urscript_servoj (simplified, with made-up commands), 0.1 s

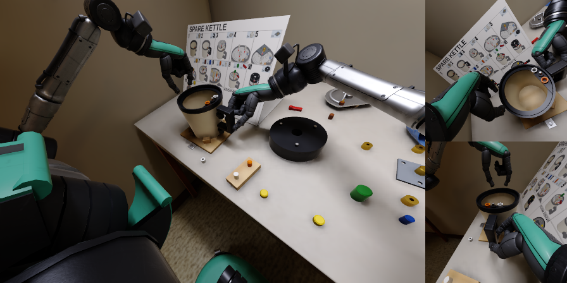R joints 101 -16 -84 42 136 -70 -20, 429 284 78, -69 14 -71, 13 99 7, 4, tips 15 33 124, 16 58 125, 6 45 62, -10 43 56, -22 42 51. L joints 129 108 -83 119 91 -82 11, 423 457 168, 0 1 -100, -100 1 0, 21, tips 15 -21 124, 15 -72 125, 6 -43 74, -10 -40 66, -22 -40 59. Torso joints 124. Base. Head 44 34. Camera 188 61 356, 41 58 -71, 66 -72 -20
right: servoj([1.7590, -0.2851, -1.4677, 0.7400, 2.3701, -1.2163, -0.3536])
right: rq_move(245)
right: set_thumb([0.015, 0.033, 0.124])
right: set_index([0.016, 0.058, 0.125])
right: set_middle([0.006, 0.045, 0.062])
right: set_ring([-0.010, 0.043, 0.056])
right: set_little([-0.022, 0.042, 0.051])
left: servoj([2.2531, 1.8889, -1.4434, 2.0841, 1.5856, -1.4305, 0.1848])
left: rq_move(198)
left: set_thumb([0.015, -0.021, 0.124])
left: set_index([0.015, -0.072, 0.125])
left: set_middle([0.006, -0.043, 0.074])
left: set_ring([-0.010, -0.040, 0.066])
left: set_little([-0.022, -0.040, 0.059])
set_torso([0.124])
set_base([0.000, 0.000, 0.0000])
set_head([0.7676, 0.5947])

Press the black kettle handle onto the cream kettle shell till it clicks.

right: servoj([1.7607, -0.2836, -1.4626, 0.7456, 2.3644, -1.2156, -0.3476])
right: rq_move(255)
right: set_thumb([0.018, 0.053, 0.117])
right: set_index([0.019, 0.040, 0.118])
right: set_ring([-0.011, 0.043, 0.056])
right: set_little([-0.022, 0.042, 0.050])
left: rq_move(199)
left: set_thumb([0.016, -0.022, 0.124])
left: set_middle([0.006, -0.043, 0.075])
left: set_ring([-0.010, -0.040, 0.067])
left: set_little([-0.021, -0.040, 0.060])
set_base([0.000, 0.000, 0.0001])
